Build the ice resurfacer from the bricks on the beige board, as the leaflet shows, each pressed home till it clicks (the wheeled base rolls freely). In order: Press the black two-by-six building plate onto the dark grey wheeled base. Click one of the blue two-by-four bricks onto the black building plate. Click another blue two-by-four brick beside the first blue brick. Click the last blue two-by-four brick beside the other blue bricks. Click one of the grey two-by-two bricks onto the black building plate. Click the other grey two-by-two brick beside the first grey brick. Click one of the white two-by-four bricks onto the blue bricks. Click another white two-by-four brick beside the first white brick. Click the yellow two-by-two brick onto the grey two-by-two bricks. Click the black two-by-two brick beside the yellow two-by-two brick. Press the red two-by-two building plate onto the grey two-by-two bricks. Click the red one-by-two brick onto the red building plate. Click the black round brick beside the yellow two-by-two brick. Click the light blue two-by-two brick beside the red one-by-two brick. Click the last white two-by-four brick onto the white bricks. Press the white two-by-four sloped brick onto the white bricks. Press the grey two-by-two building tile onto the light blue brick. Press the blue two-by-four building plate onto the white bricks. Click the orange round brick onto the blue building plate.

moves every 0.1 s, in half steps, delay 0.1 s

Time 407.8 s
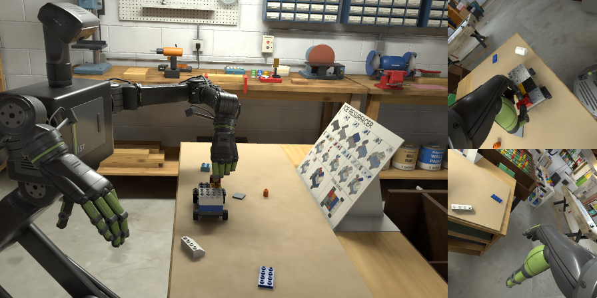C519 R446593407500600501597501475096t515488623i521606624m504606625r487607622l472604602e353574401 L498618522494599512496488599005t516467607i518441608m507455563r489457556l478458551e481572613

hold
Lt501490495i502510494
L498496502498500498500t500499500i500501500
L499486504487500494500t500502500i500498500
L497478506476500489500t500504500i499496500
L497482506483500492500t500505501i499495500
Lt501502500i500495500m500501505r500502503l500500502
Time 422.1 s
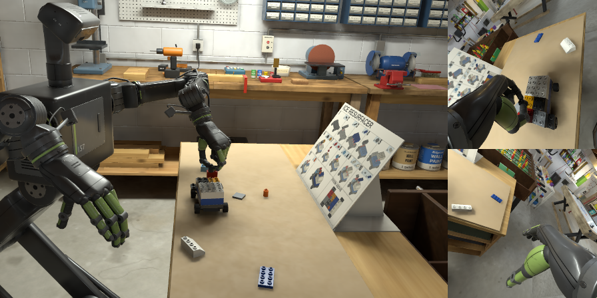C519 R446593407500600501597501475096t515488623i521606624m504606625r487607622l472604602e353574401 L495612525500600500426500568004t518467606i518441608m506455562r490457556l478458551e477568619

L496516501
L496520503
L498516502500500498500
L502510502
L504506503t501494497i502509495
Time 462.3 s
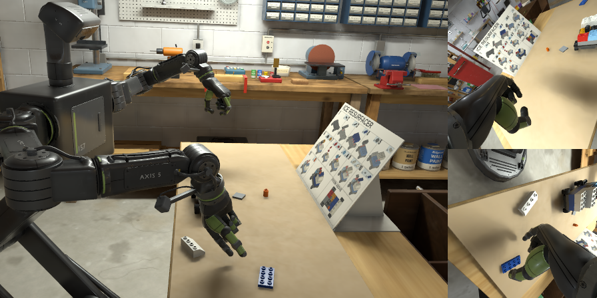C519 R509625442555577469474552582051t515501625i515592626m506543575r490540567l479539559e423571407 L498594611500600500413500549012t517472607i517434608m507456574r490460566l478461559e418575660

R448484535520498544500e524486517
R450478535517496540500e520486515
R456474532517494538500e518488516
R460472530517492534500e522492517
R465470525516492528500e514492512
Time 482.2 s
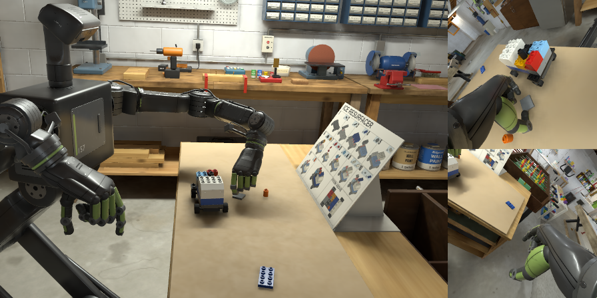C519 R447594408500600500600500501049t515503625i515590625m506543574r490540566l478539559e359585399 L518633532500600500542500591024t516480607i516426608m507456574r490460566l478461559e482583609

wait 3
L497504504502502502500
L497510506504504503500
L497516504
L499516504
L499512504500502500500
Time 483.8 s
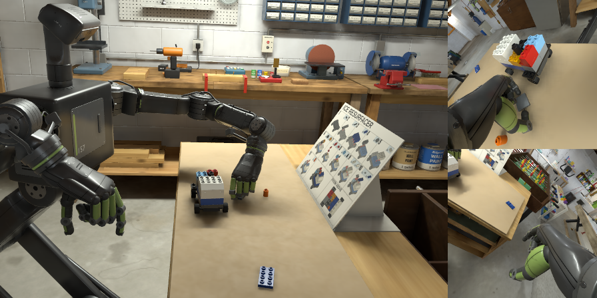C519 R447594408500600500600500501049t515503625i515590625m506543574r490540566l478539559e359585399 L517637533498600503545499589023t517479607i516427608m507456574r490460566l478461559e482585607

Li500505500
Li500505500
Lt499503499i500501499
Lt499500498i500502498m500500499r500500499
Lt500496498i501503498m500500497r500500497l501500497
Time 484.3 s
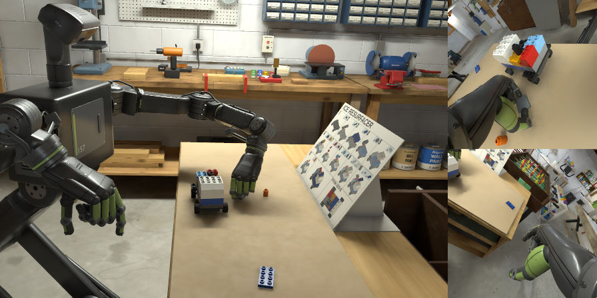C519 R447594408500600500600500501049t515503625i515590625m506543574r490540566l478539559e359585399 L517637533498600503545499589016t517476607i517433608m507456574r490460566l478461559e482585607

Lt501493498i501507498
Lm500500497r500500497
Lt500495498m500500497r500500497l501499497
Lm500500497
Lm500500497r500500497
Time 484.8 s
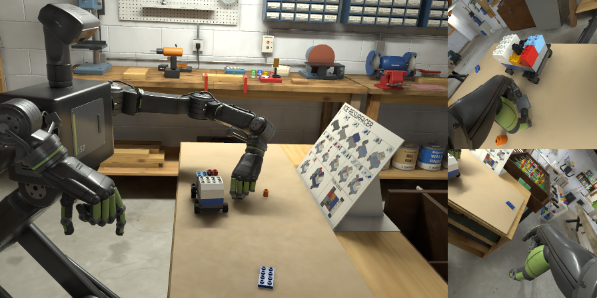C519 R447594408500600500600500501049t515503625i515590625m506543574r490540566l478539559e359585399 L517637533498600503545499589016t517475607i517433608m507456570r490460562l479461556e482585607

L498496502m500500497r500499497l500500498
L498486502
L498466502m500500497r500499497l500499498e500482502
L498436502e502466502
L496408501500498500500e501452506
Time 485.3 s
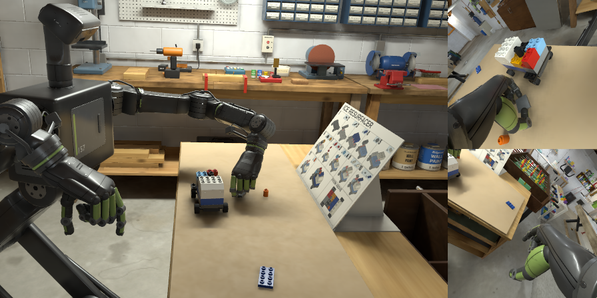C519 R447594408500600500600500501049t515503625i515590625m506543574r490540566l478539559e358585400 L517634533498600503545499589016t517475607i517433608m507456566r490459558l479460553e482583607

L486392500500492500500m500499498r500499499l500499499
L474384499500484500500
L457386498498474498500
L439402496498466498500r499499499
L422432492498456498500e469458557
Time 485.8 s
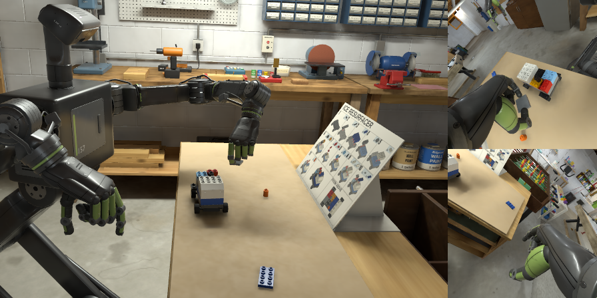C519 R447594408500600500600500501049t515503625i515590625m506543574r490540566l478539559e359585399 L512606532499600502534498594016t517475607i517433608m507455563r490458556l478458551e481571613

L414466491498450498500
L418508493498452500500
L428544493498458500500
L453558494498472500500
L473558498498484500500
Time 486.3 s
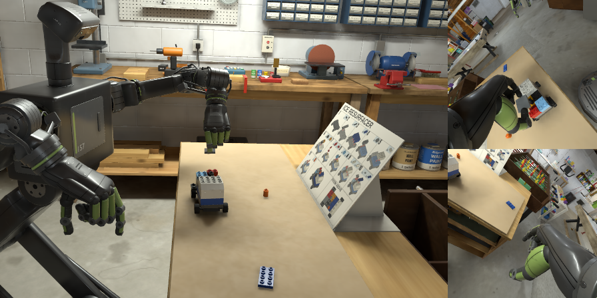C519 R446594408500600500600500501049t515503625i515590625m506543574r490540566l478539559e358585400 L492602530500600501493499600016t517475607i517433608m507455563r490458556l478458551e473565626

L490544501
L496528503
hold
hold
L500498502
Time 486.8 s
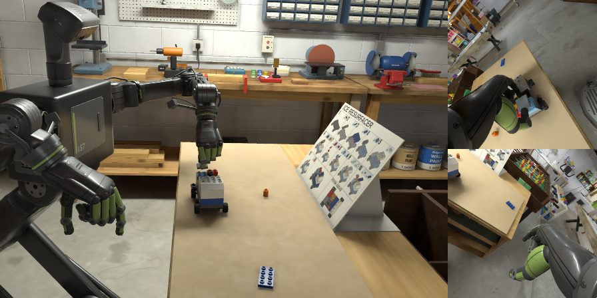C519 R446594408500600500600500501049t515503625i515590625m506543574r490540566l478539559e358585400 L488612529500600500486500599016t517475607i517433608m507455563r490458556l478458551e472569628

hold
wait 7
L498500502499496506500
L498502500497494510500
L498504500497494508500
L498506500e498494502
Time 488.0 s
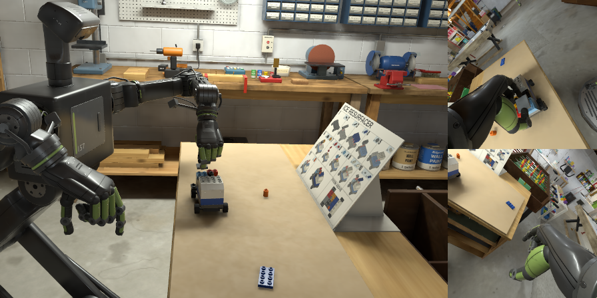C519 R446594408500600500600500501049t515503625i515590625m506543574r490540566l478539559e358585400 L488612529496600499484500599016t517475607i517433608m507455563r490458556l478458551e472569628

L498510502e498496502
L500512502
L500514502
L500512502
L500508502
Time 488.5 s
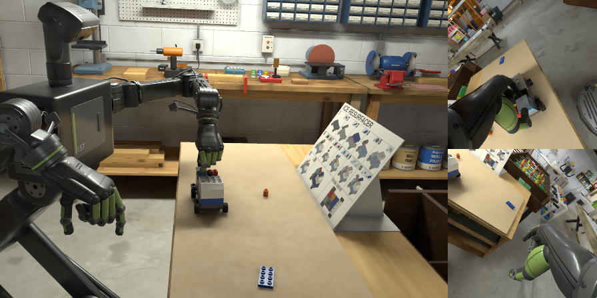C519 R446594408500600500600500501049t515503625i515590625m506543574r490540566l478539559e358585400 L488615529495600499483500599016t517475607i517433608m507455563r490458556l478458551e472570628

L500506502
L500504502
hold
hold
Lt499495498r500499500
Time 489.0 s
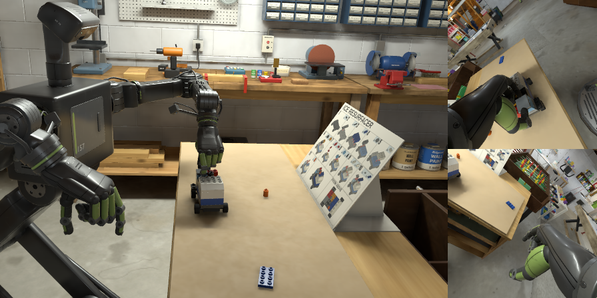C519 R446594408500600500600500501049t515503625i515590625m506543574r490540566l478539559e358585400 L488617529495600498483501599016t517475606i517433608m507455563r490457556l478458551e472570628

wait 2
L500510502t499491497i502512494m500500501
L500518502t499486495i503517491
L499524504
L499528506t500486495m500500499
Lt502485494i503516493
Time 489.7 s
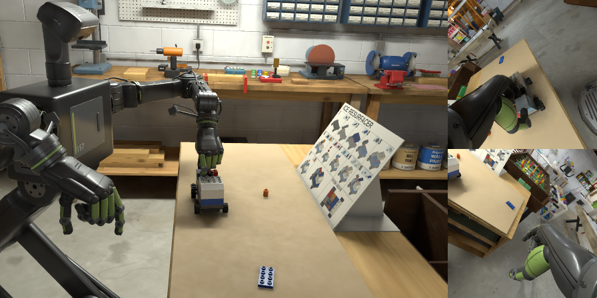C519 R446594408500600500600500501049t515503625i515590625m506543574r490540566l478539559e358585400 L488618529495600498483501599016t516475606i517434607m507455564r490457556l478458551e472571628

L501510504
L501502504
L501492504
L500492502
L500494502500500500500
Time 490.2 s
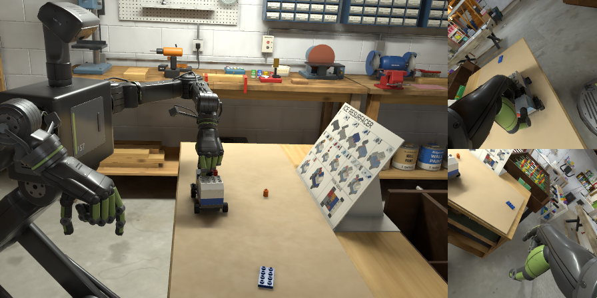C519 R446594408500600500600500501049t515503625i515590625m506543574r490540566l478539559e358585400 L488618529495600498483501599015t516473605i517433608m507455563r490457556l478458551e472571628

hold
hold
hold
hold
hold
L502498502
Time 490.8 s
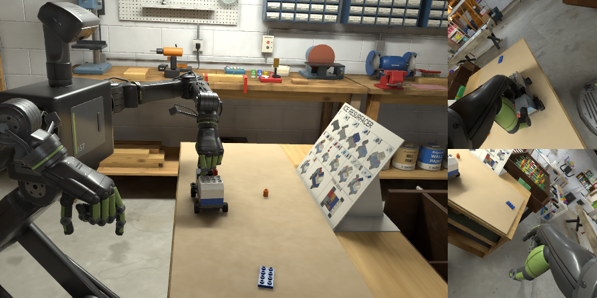C519 R446594408500600500600500501049t515503625i515590625m506543574r490540566l478539559e358585400 L488618529495600498483501599015t517473606i517433608m507455563r490457556l478458551e472571628

hold
hold
hold
Lt501493498i501509496
L498494502t501500500i500501500
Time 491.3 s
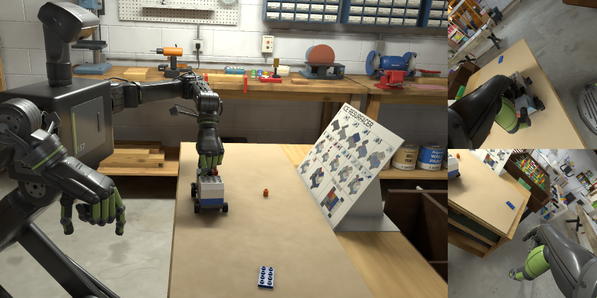C519 R446594408500600500600500501049t515503625i515590625m506543574r490540566l478539559e358585400 L488618529495600498483501599015t517473606i517433608m507455563r490457556l478458551e472571628

L498486502501500494500t500502500i500498500
L498480500503500490500t499504500i500496500
L498484500503500492500t499504500i500496500
Lm500501504r500501502l500501501
Lm500502507r500500504l501502505
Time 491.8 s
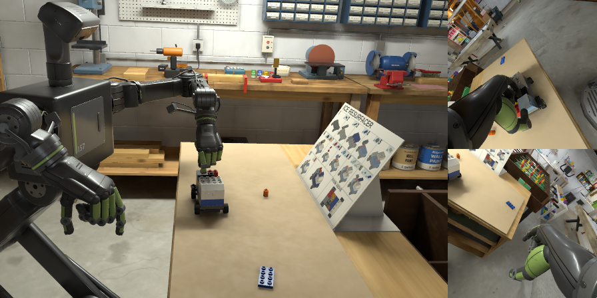C519 R446594408500600500600500501049t515503625i515590625m506543574r490540566l478539559e358585400 L488615529500600500483500599020t516477606i517429608m507455563r490457556l478458551e472569628

Li499499499m500502507r500501504l500501504
Lm500500506r500503504l500501503
Lm500499505r500502504l500500502
Lr500501505
Ll501500502
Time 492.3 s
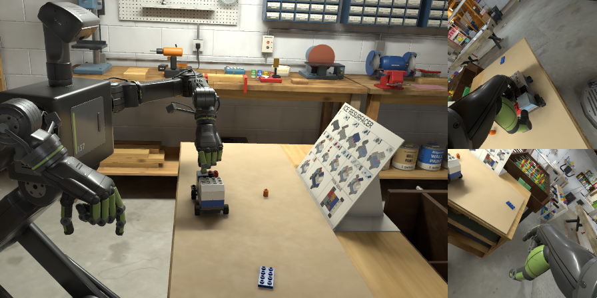C519 R446594408500600500600500501049t515503625i515590625m506543574r490540566l478539559e358585400 L488615529500600500483500599022t516478606i517427607m507457572r490460562l478460556e472569628

Lt501495500i500505500l501501503
L500498500r500500501
L502500500i501505500
L502500500i501505500
L502500498i500505500
